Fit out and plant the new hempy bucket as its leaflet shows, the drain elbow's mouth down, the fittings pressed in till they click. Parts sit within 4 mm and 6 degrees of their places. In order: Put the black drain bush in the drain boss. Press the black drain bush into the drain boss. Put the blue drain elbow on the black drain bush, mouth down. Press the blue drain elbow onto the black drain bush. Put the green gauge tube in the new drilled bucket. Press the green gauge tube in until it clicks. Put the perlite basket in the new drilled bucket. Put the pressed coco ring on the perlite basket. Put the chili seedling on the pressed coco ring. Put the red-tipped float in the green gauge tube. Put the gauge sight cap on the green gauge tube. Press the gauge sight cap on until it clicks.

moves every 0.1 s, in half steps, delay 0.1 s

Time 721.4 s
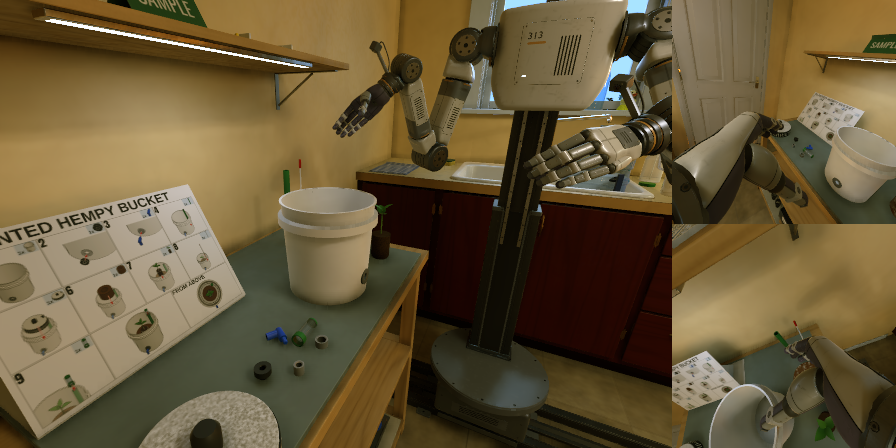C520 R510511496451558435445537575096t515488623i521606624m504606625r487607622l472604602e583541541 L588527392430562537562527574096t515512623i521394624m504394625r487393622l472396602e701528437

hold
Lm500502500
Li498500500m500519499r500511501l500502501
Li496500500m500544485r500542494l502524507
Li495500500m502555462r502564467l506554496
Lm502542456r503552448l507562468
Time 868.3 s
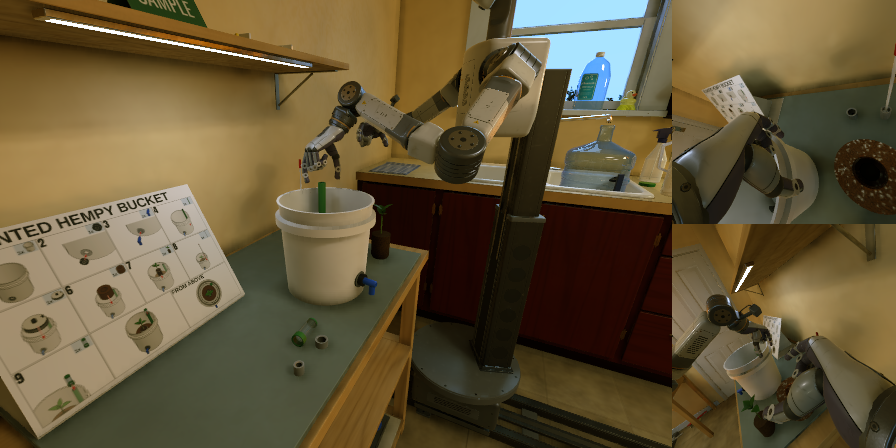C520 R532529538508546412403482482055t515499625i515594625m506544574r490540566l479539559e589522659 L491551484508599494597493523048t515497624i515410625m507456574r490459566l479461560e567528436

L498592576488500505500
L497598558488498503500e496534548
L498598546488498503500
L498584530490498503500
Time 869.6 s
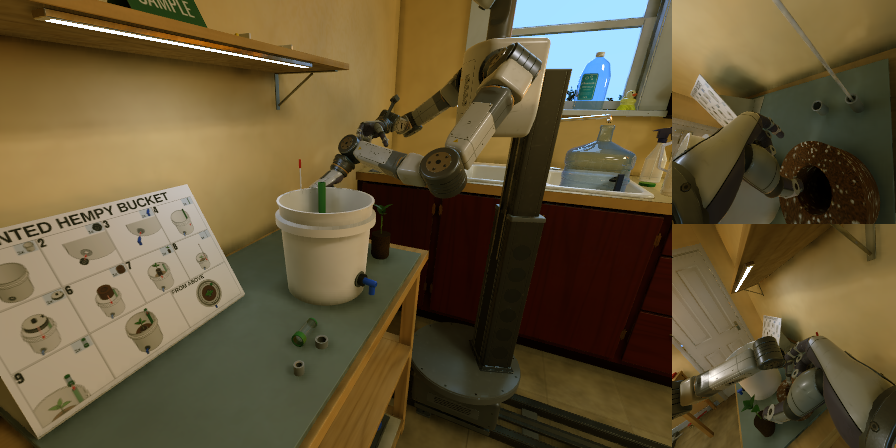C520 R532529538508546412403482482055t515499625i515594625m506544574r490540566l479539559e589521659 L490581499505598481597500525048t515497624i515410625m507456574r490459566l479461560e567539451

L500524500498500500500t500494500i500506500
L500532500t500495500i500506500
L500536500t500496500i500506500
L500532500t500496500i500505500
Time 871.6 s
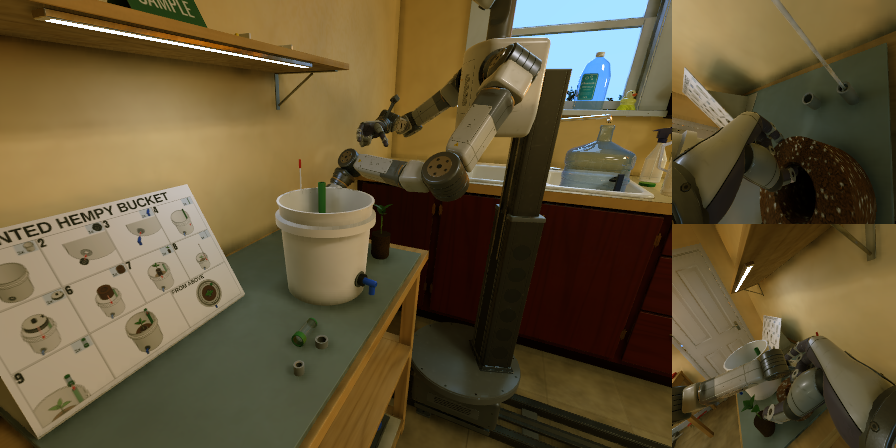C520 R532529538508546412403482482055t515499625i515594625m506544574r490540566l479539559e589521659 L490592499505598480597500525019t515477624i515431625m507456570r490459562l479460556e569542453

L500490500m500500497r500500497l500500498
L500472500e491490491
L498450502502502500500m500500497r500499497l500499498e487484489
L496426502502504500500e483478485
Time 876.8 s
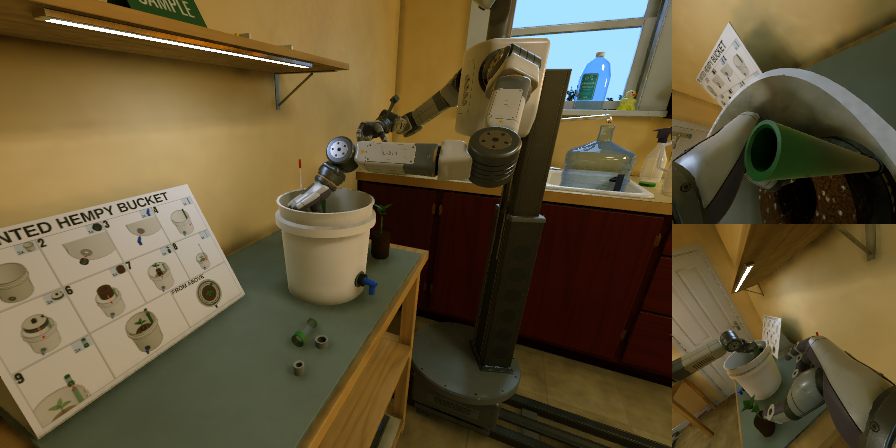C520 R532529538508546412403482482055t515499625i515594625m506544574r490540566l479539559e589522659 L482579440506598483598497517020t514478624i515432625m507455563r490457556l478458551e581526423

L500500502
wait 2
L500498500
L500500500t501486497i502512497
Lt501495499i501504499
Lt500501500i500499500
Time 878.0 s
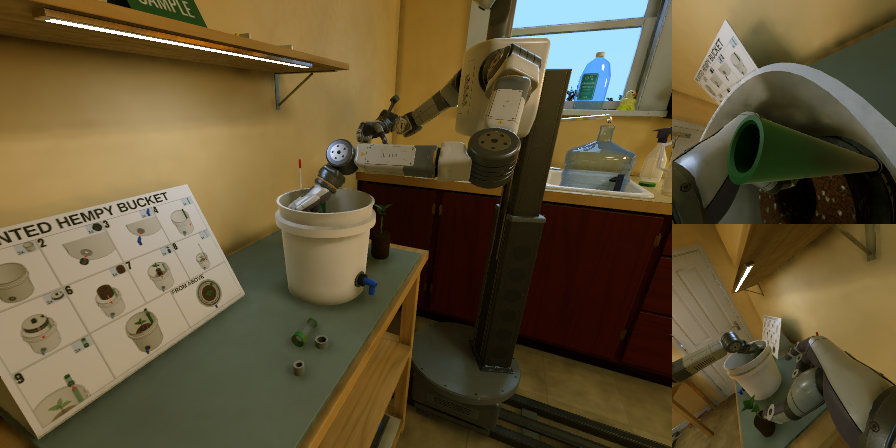C520 R532529538508546412403482482055t515499625i515594625m506544574r490540566l479539559e589522659 L482579440506598483598497517031t514485625i515423625m507456565r490458558l478460553e581526423

Lm499500506
Lm499499504r500500504l500500503
Lr500500502l500500502
Lr500500502l500500502
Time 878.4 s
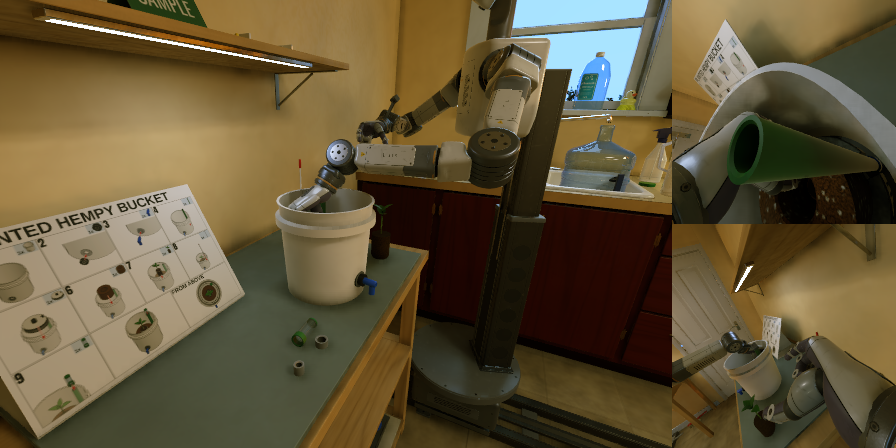C520 R532529538508546412403482482055t515499625i515594625m506544574r490540566l479539559e589522659 L482579440506598483598497517034t515487624i515420625m506456573r490459564l478461558e581526423

Lm500500501
Lr500500502
hold
L500496500
L500490500
L500474500
L500458500
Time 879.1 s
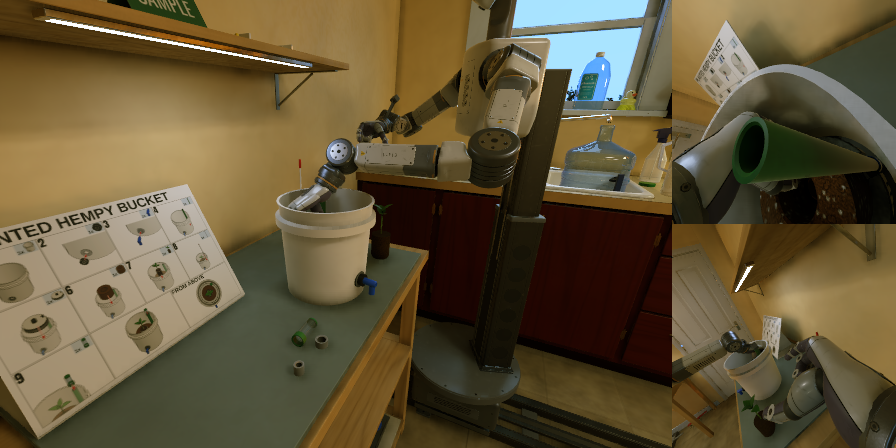C520 R532529538508546412403482482055t515499625i515594625m506544574r490540566l479539559e589522659 L482578440506598483598497517034t515487624i515420625m506456574r490459566l478461559e581525423

L500438500
L500420500
L500404498
L500396500
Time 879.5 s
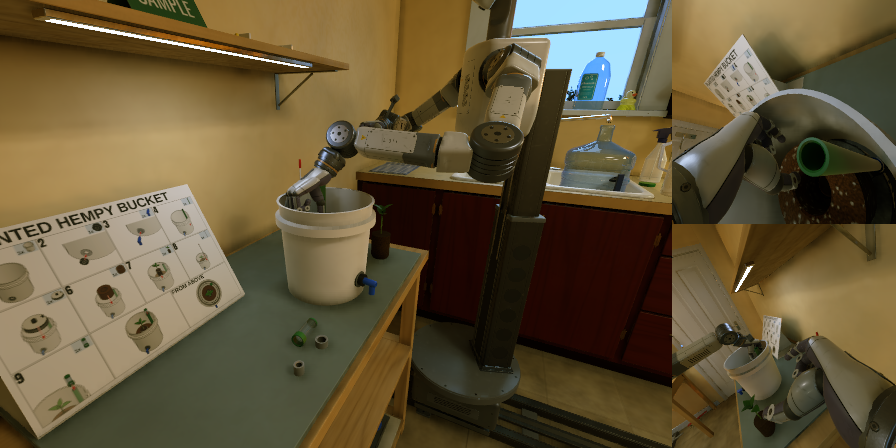C520 R532529538508546412403482482055t515499625i515594625m506544574r490540566l479539559e589522659 L482564440506598483598497517033t515487624i515420625m506456574r490459566l478461559e579520420

L500400500
L500412500
L500440500
L500466500
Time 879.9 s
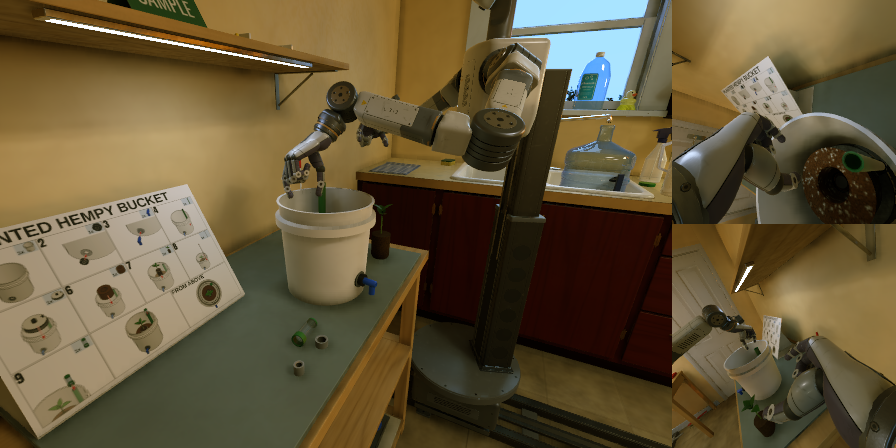C520 R532529538508546412403482482055t515499625i515594625m506544574r490540566l479539559e589522659 L482545440506598483598497517033t515487624i515420625m506456574r490459566l478461559e576515419

L500484500
hold
hold
hold
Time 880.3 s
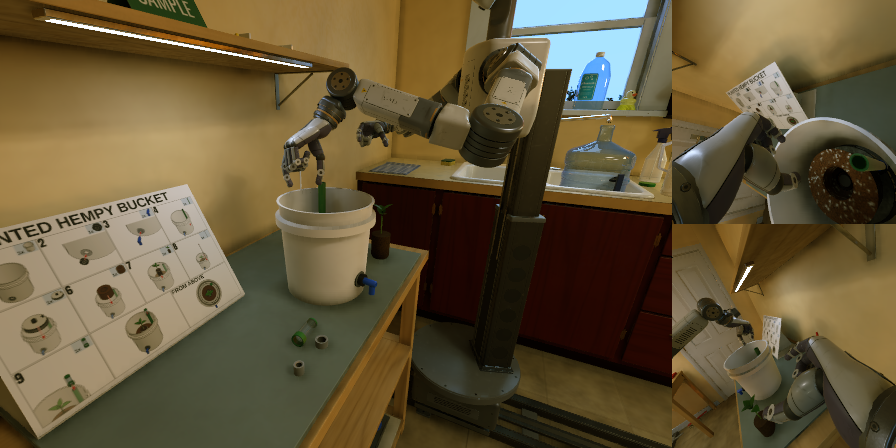C520 R532529538508546412403482482055t515499625i515594625m506544574r490540566l479539559e589522659 L482542440506598483598497517033t515487624i515420625m506456574r490459566l478461559e576514419

L502500494500496502500t500512500i500488500
L505498486498492504500t500514500i500486500
L512494473496484506500
L521492462493474507500
L532492452491468509500
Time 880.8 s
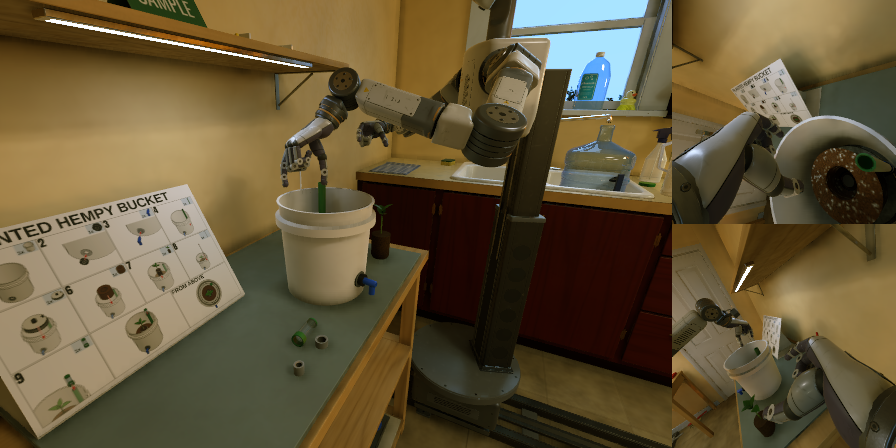C520 R532529538508546412403482482055t515499625i515594625m506544574r490540566l479539559e589522659 L484541436505598481597500525053t515500625i515407625m506456574r490459566l478461559e579513417

L540492451491464509500
L552496448491462507500e538478473
L560502451490462505500e540472471
L572508452490462503500
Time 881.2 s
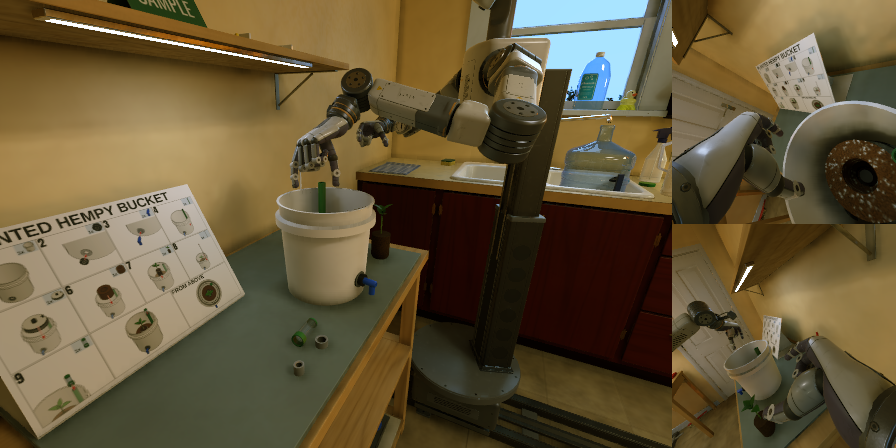C520 R532529538508546412403482482055t515499625i515594625m506544574r490540566l479539559e589521659 L493540426504597476587508549054t515501624i515406625m506456574r490459566l478461559e587509411

L584516455490462499500
L595524462488466497500
L603530466488470495500
L604538476488476495500
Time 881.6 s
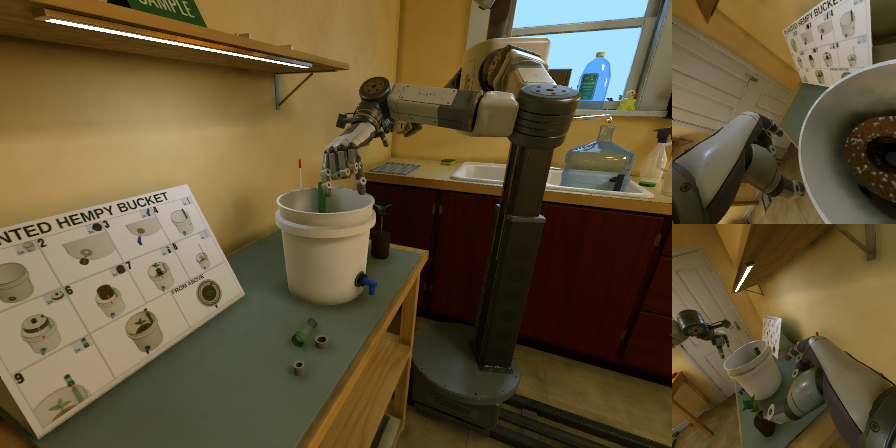C520 R532529538508546412403482482055t515499625i515594625m506544574r490540566l479539559e589521659 L511543417510595471572513568055t515501624i515406625m506456574r490459566l478461559e597500405

L602544484490482495500
L603554496490486495500
L598560506490490497500
L591568519494496502500
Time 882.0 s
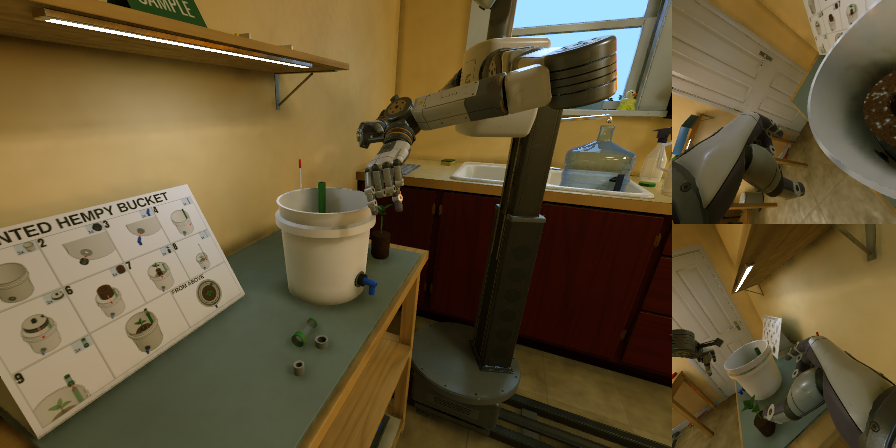C520 R532529538508546412403482482055t515499625i515594625m506544574r490540566l479539559e589521659 L532553414516592465563517575055t515501624i515406625m506456574r490459566l478461559e601481401

L580572531498498506500
L566576548501500510500
L555578561507502515500e536600507
L538572573514502521500e541604515
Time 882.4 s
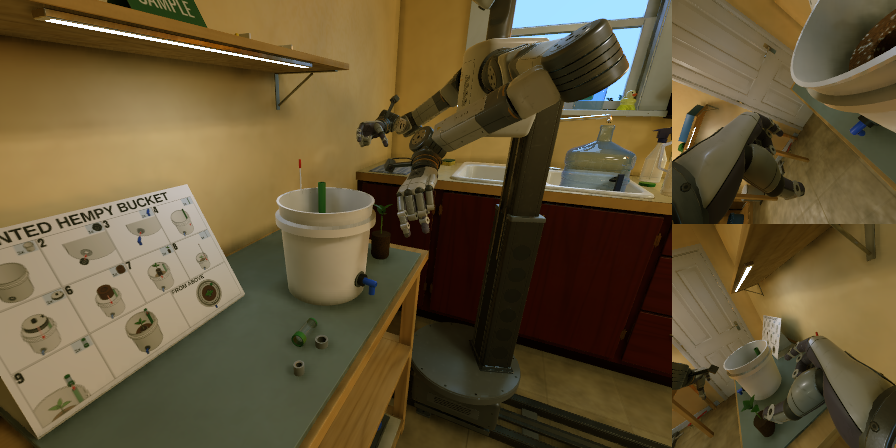C520 R532529539508546412403482482055t515499625i515594625m506544574r490540566l479539559e589521659 L546566420513592463562521575055t515501624i515406625m506456574r490459566l478461559e603487401

L521564584518498526500e538606521
L511556591524494526500e538608531
L498544594526492526500e531598535
L495534590528490524500
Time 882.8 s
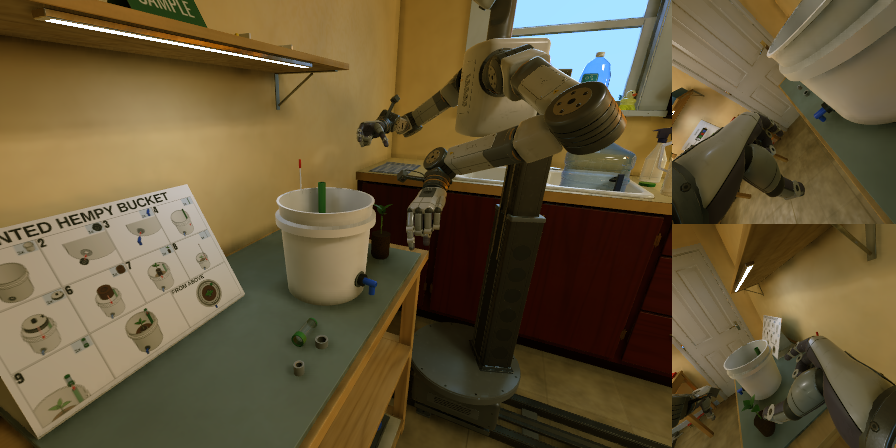C520 R532529538508546412403482482055t515499625i515594625m506544574r490540566l479539559e589522659 L551581439496597477556521580055t515501624i515406625m506456574r490459566l478461559e613513407

L491526588528488524500
L489518583528484524500
L485510581528482524500
L484504577528482522500
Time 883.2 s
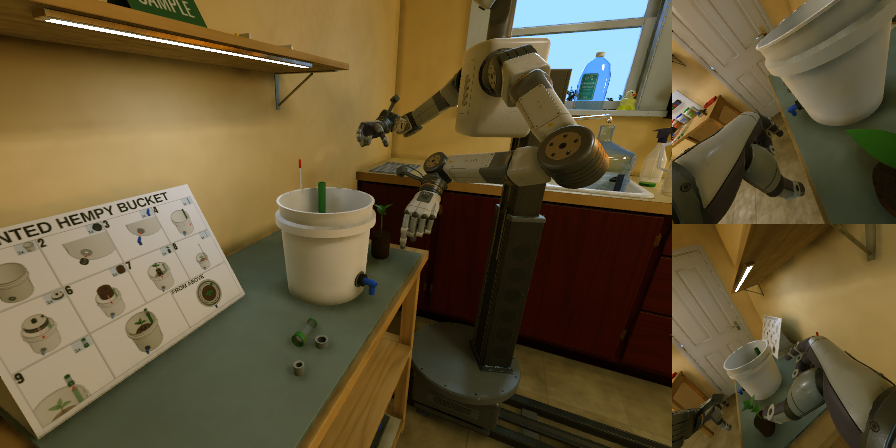C520 R532529538508546412403482482055t515499625i515594625m506544574r490540566l479539559e589522659 L548585458480598495545514588055t515501624i515406625m506456574r490459566l478461559e617530417

L484502575528480522500e508558551
L484498571526480522500
L485496565524480520500
L487494559523482516500
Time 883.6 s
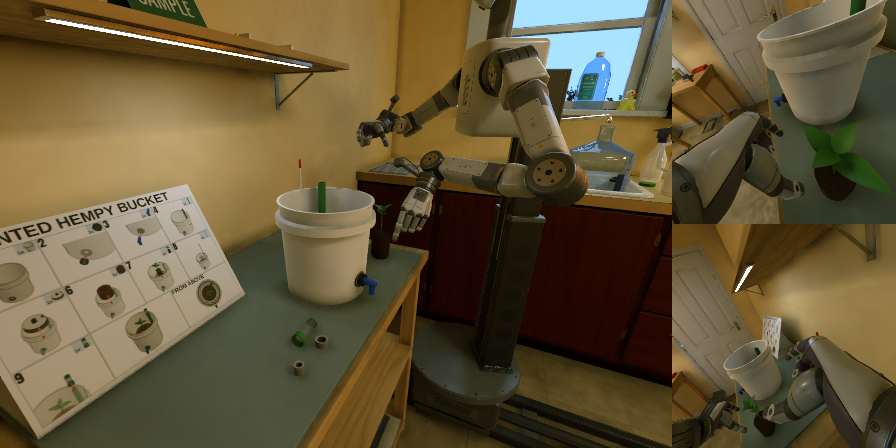C520 R532529538508546412403482482055t515499625i515594625m506544574r490540566l479539559e589521659 L544585474464593509531502595055t515501624i515406625m506456574r490459566l478461559e619542428

L488494547519484514500
L491496531511490509500
L495498518508494505500
L497498508
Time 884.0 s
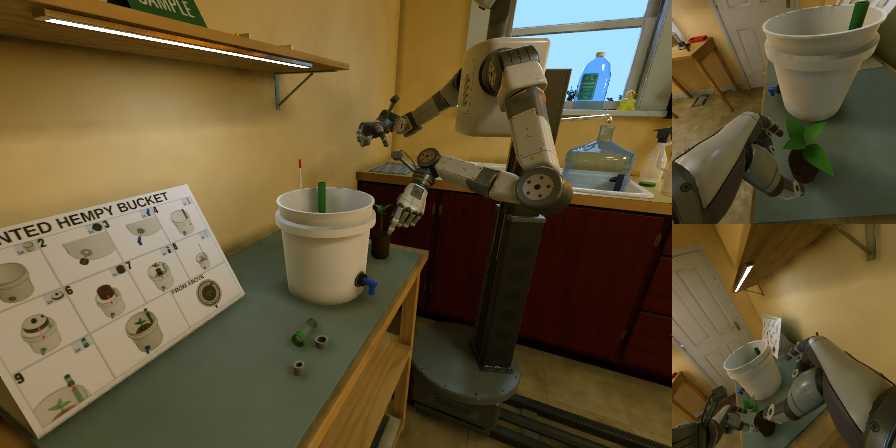C520 R532529539508546412403482482055t515499625i515594625m506544574r490540566l479539559e589521659 L542584483456588516522493597055t515501624i515406625m506456574r490459566l478461559e620547436

hold
hold
L498506500500500502500t500495500i500505500
L496510502e494500500
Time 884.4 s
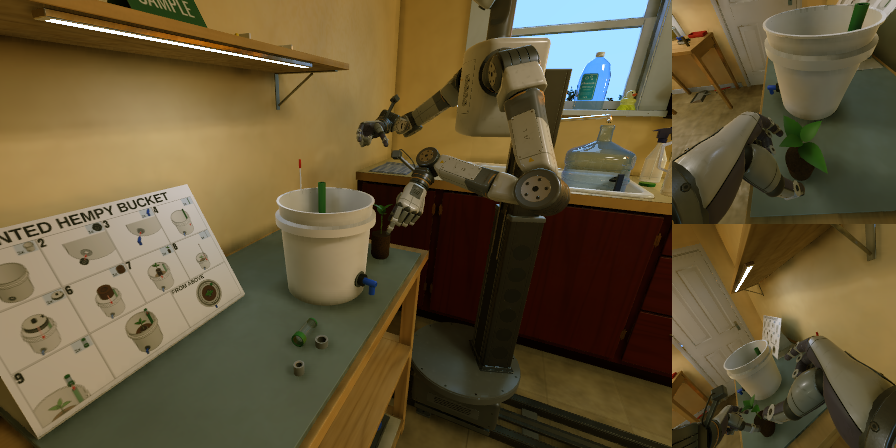C520 R532529538508546412403482482055t515499625i515594625m506544574r490540566l479539559e589521659 L542584483455588517521492597053t515500624i515407625m506456574r490459566l478461559e620548436

L492520503i500505500
L486526503t500496500i500505500
L484530505t500496500i500505500
L485530507t500496500i500505500
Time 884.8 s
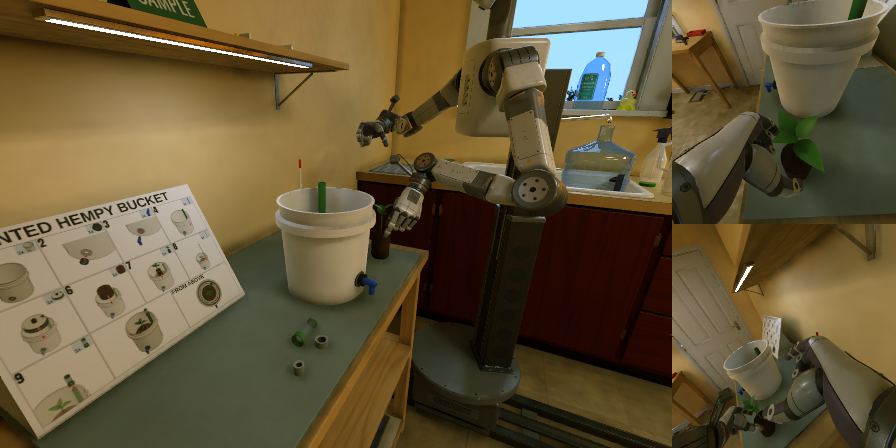C520 R532529538508546412403482482055t515499625i515594625m506544574r490540566l479539559e589522659 L540588484454587516521493598045t515495624i515413625m506456574r490459566l478461559e619548436

L488526505t500496500i500505500
L490520503t500496500i500505500
L494512503t500496500i500505500
L496508502t500496500i500505500
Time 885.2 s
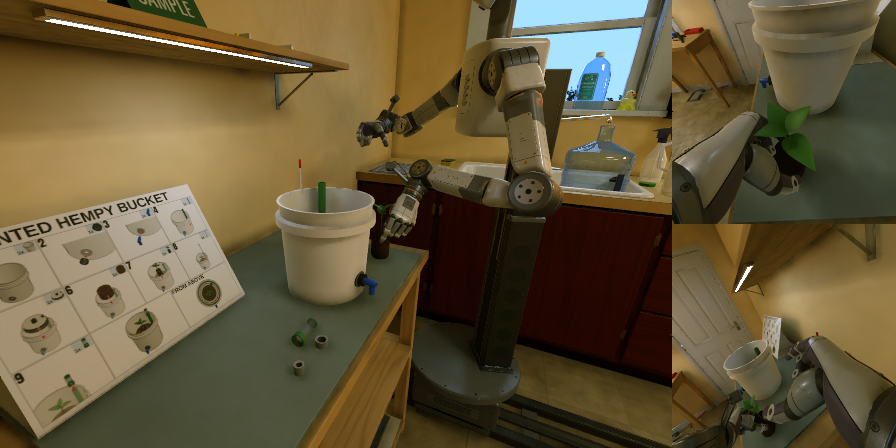C520 R532529538508546412403482482055t515499625i515594625m506544574r490540566l479539559e589522659 L537593485454587516521493598037t515490624i515420625m506456574r490459566l478461559e618550439

Lt500501500i500501500
L500502500t501496500i501504500m500500499r500500499
R500500500 Lt501493500i501507500m500500497r500500497l501500497
hold
Lt500492499i501508499m500500497r500500497
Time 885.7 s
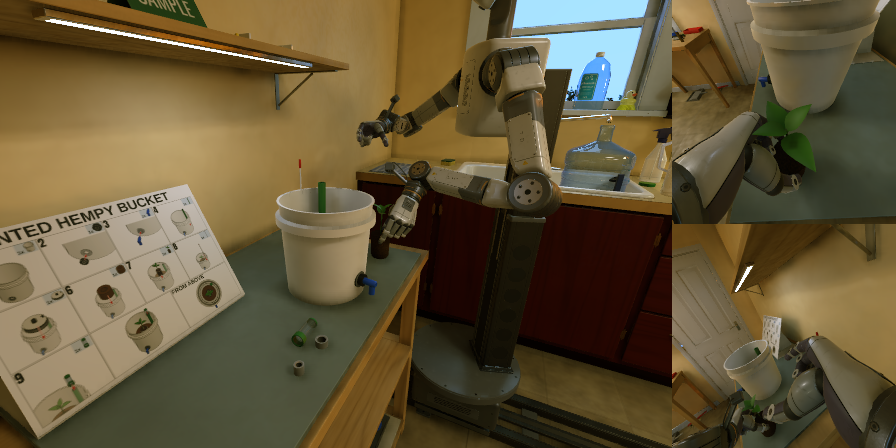C520 R532529538508546412403482482055t515499625i515594625m506544574r490540566l479539559e589522659 L537594485454587516521493598036t515489625i515421626m506456572r490459564l479461557e618550439

Lm501500497r500500497l501500498
Lm501500497l500500498
Lt500492500m500500497r500500497l500500498
hold
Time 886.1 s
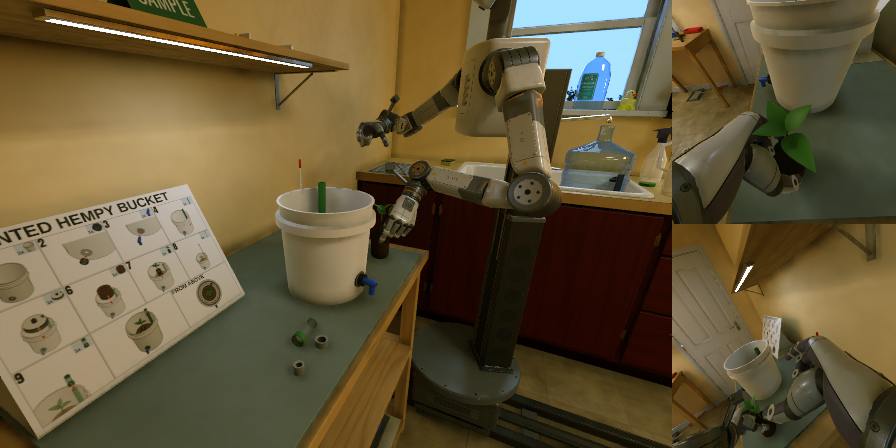C520 R532529539508546412403482482055t515499625i515594625m506544574r490540566l479539559e589522659 L537594485454587516521493598035t515490624i516422625m506456568r490460560l479461554e618550439

Lm500500497r500499497l500499498
hold
hold
hold
L500494500i500507499m500499499r500499499l500499499
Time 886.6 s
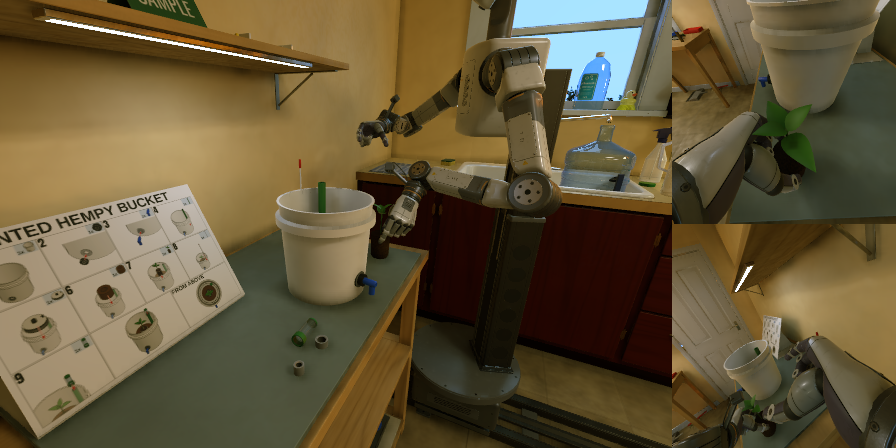C520 R532529538508546412403482482055t515499625i515594625m506544574r490540566l479539559e589522659 L537594485454587517521492598035t515489624i516422625m507456565r490459558l478460553e618550439

L498484500
L490466503500502500500e482498497
L479450506500504500500e470496496
L459436509500512500500e456496494
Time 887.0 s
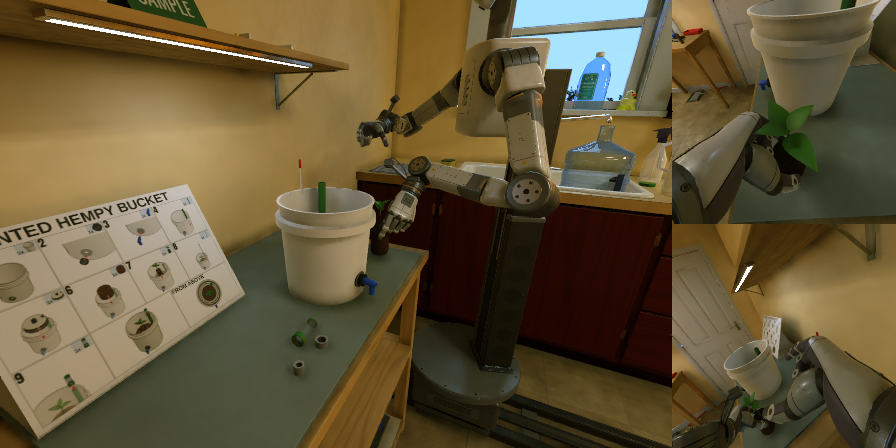C520 R532529538508546412403482482055t515499625i515594625m506544574r490540566l479539559e589521659 L535588486455587517522492597036t515489624i515421625m507455565r490458557l478459552e615550439

L441428511502518500500e444494495
L427422512504522500500e434490495
L419418511504524500500e428486496
L419414507504526502500e428480494
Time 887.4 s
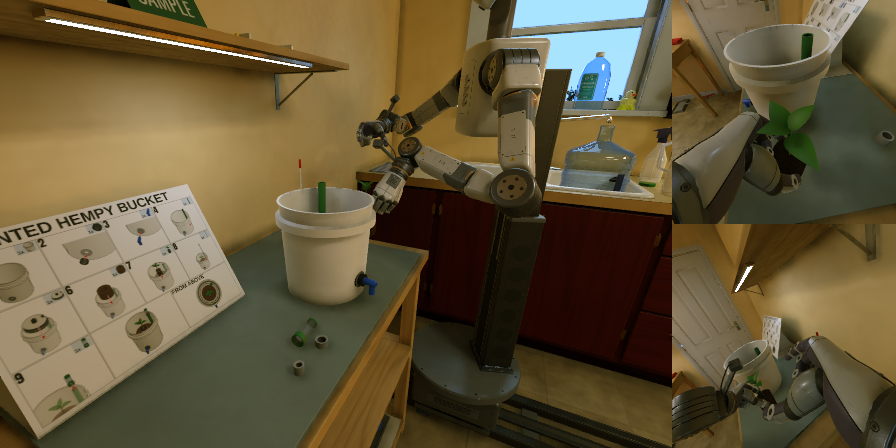C520 R532529538508546412403482482055t515499625i515594625m506544574r490540566l479539559e589522659 L521572488458587525536491593036t515489625i515421625m507455565r490458557l478459552e602548438

L422414502502524502500e431474490
L426408492502522504500e433468487
L431406484502522504500e439464483
L438404475502520504500e445462480
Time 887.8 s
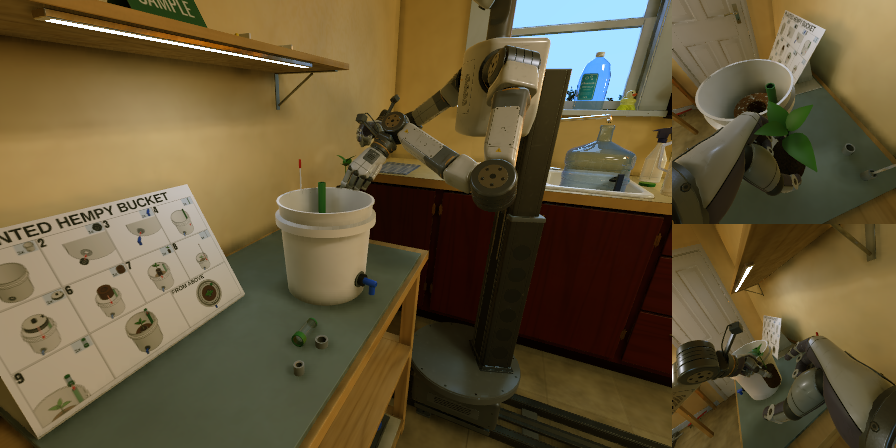C520 R532529538508546412403482482055t515499625i515594625m506544574r490540566l479539559e589522659 L506554488461586533551490586036t515489625i515421625m507455565r490458557l478459552e588542435

L443402465502518504500e452456476
L452404452500514504500e462452471
L459408438498512502500e473448466
L472418425496508502500e489448459
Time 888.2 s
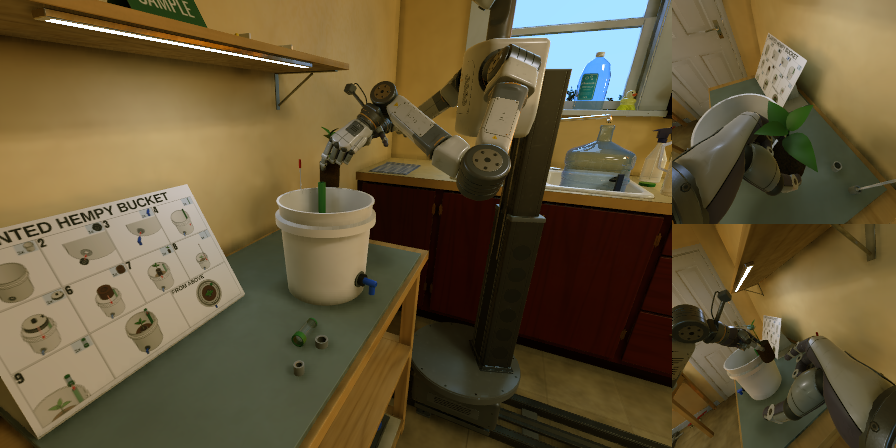C520 R532529538508546412403482482055t515499625i515594625m506544574r490540566l479539559e589522659 L496534479463585537560491579036t515489625i515421625m507455565r490458557l478459552e580533430

L481430412496506502500
L492452401494502500500
L501472394494500496500
L508498396496500496500
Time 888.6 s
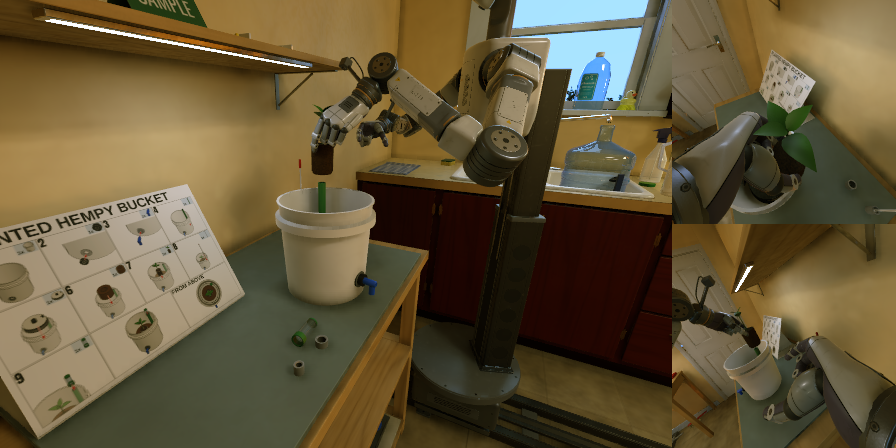C520 R532529538508546412403482482055t515499625i515594625m506544574r490540566l479539559e589521659 L493524459465587535562494578036t515489625i515421625m507455565r490458557l478459552e584523420

L510518404498502496500
L510534425498504498500
L508536447500504500500
L504530470500504500500
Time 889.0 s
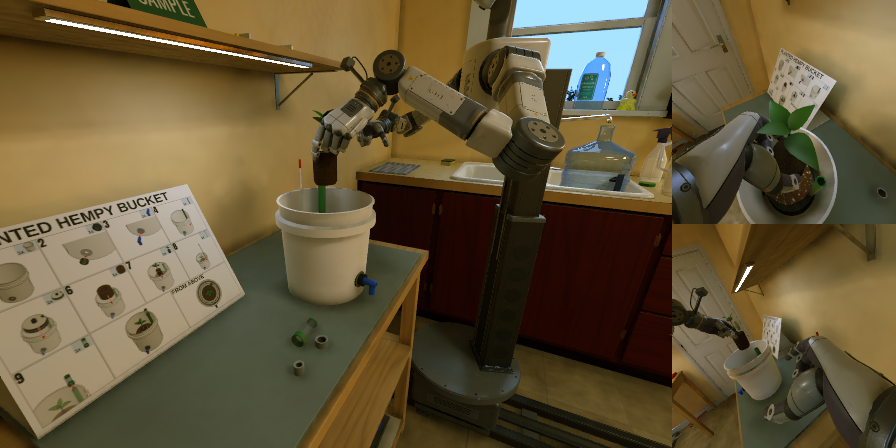C520 R532529538508546412403482482055t515499625i515594625m506544574r490540566l479539559e589521659 L495529443468588535564493576036t515489625i515421625m507455565r490458557l478459552e596521414

L501520486
hold
Lt502492500
hold
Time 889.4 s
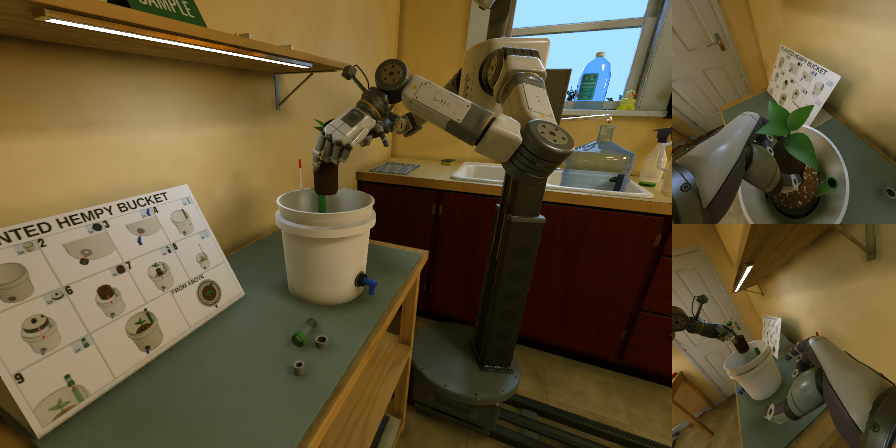C520 R532529539508546412403482482055t515499625i515594625m506544574r490540566l479539559e589521659 L495532441468588535565493576036t515489625i515421625m507455565r490458557l478459552e598522414

hold
L502504498502500500500
L500512498
L500530496504500502500
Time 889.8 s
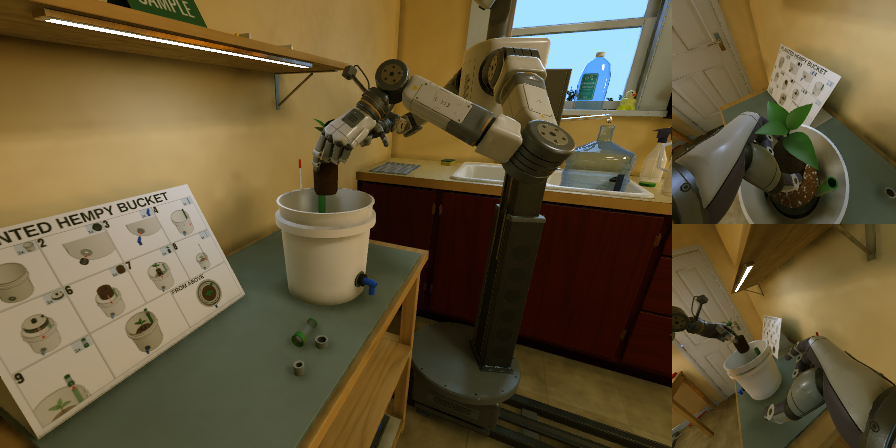C520 R532529538508546412403482482055t515499625i515594625m506544574r490540566l479539559e589521659 L495533441468588536565492576036t516489625i515421625m507455565r490458557l478459552e599522414

L500548496504500502500
L502566496504500502500t499492499e529526510
L500576498
L500578500
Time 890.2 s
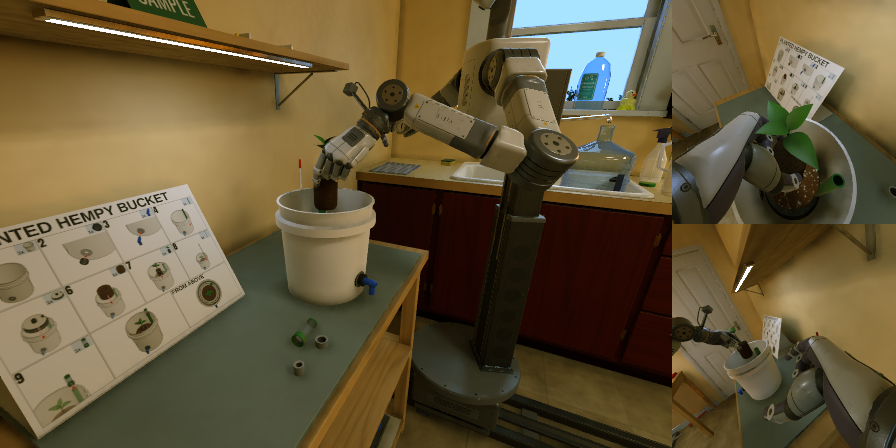C520 R532529538508546412403482482055t515499625i515594625m506544574r490540566l479539559e589522659 L495545440467586538565491575036t515489624i515421625m507455565r490458557l478459552e604528416

L500572500
L500560500
L502548500
L500538500
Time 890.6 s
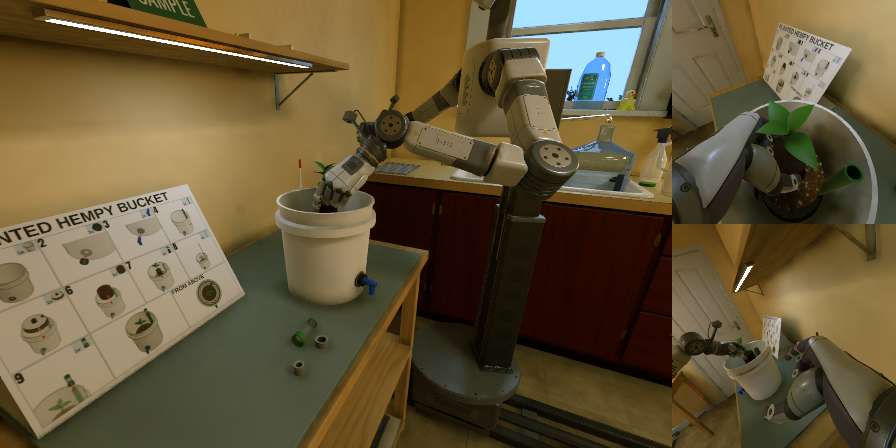C520 R532529538508546412403482482055t515499625i515594625m506544574r490540566l479539559e589522659 L495558440467586538565491575036t515489624i515421625m507455565r490458557l478459552e607533420

L500534500
L500532500
L502532500
L500532500
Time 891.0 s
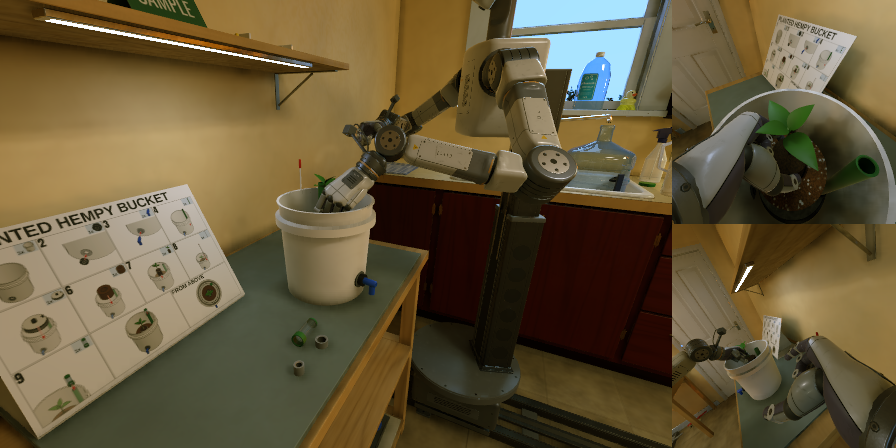C520 R532529538508546412403482482055t515499625i515594625m506544574r490540566l479539559e589522659 L495564440467586538565492576036t515489624i515421625m507455565r490458557l478459552e608535421

L500532500
L500528500
L500522500e504502502
L500516500
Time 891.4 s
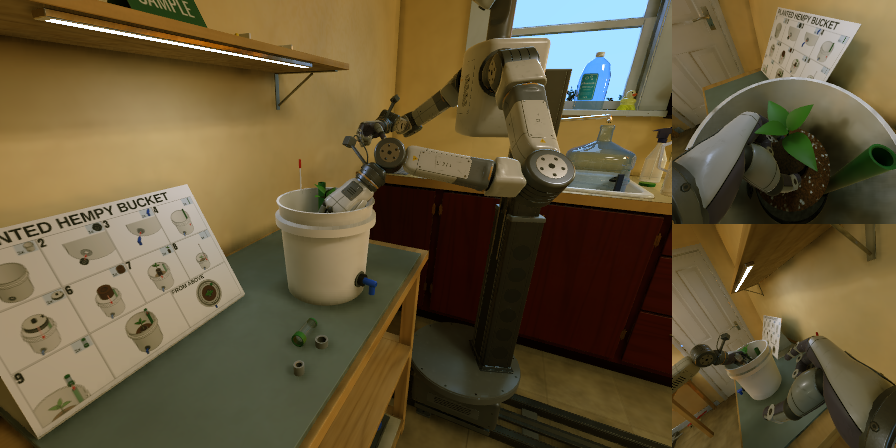C520 R532529538508546412403482482055t515499625i515594625m506544574r490540566l479539559e589522659 L495571440467586538565491576036t515489624i515421625m507455565r490458557l478459552e609537423

L500508500t502493500
hold
L500500500
L500500500
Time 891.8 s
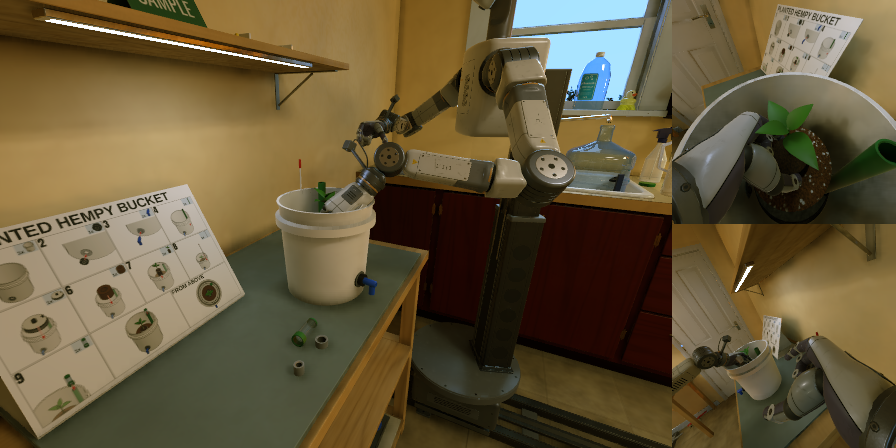C520 R532529538508546412403482482055t515499625i515594625m506544574r490540566l479539559e589521659 L495572440467586538565491576036t516489625i515421625m507455565r490458557l478459552e609537424

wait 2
Lt500496500i500504500
Lt499500500i500501500
Lt500502500i500498500
Lt500504500i500496500
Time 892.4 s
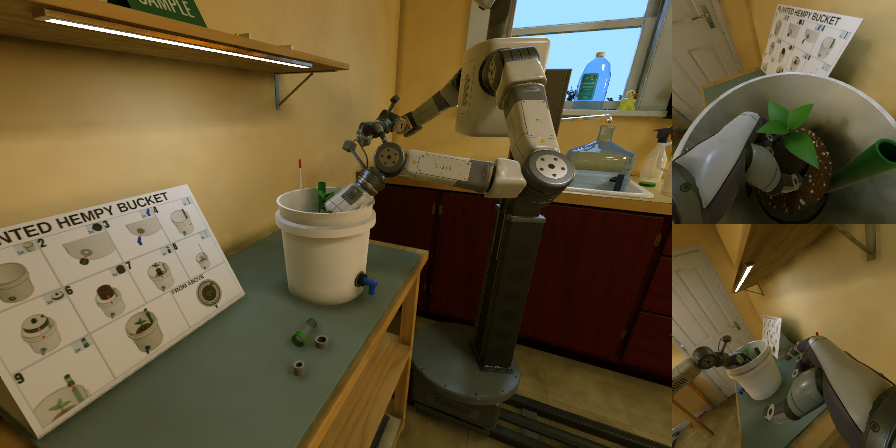C520 R532529538508546412403482482055t515499625i515594625m506544574r490540566l479539559e589521659 L495572440467586538565491576037t515490625i515421625m507455565r490458557l478459552e609537424

Lt500507500i500491500m500501502r500500502l500500502
Lm500501505l501502503
Lt499502500m500500506r500502506l500501503
Lt500499500m500500506
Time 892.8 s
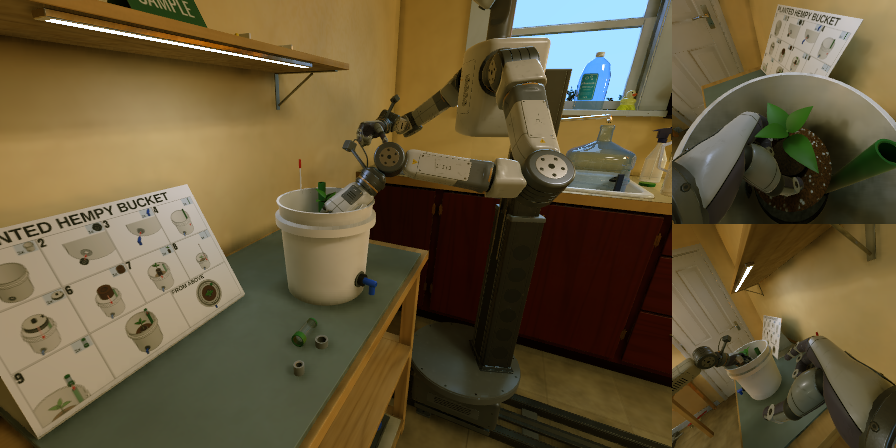C520 R532529538508546412403482482055t515499625i515594625m506544574r490540566l479539559e589521659 L495572440467586538565492576047t515496625i515412625m507456568r490458559l479460554e609537424

Lm500500505r500501505l501502503
Lr500500502l501502503
Lr500500502l501501503
hold
